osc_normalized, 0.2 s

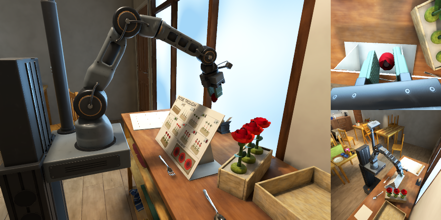R 600 -10 321, 40 11 -91, 24 -97 -1, 28. Base. Camera 86 -757 500, 32 90 -28, 94 -34 0

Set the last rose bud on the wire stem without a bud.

[0.213, -0.276, -0.050, 0.009, -0.003, -0.136, 1.00, 0.000, 0.000, 0.000]
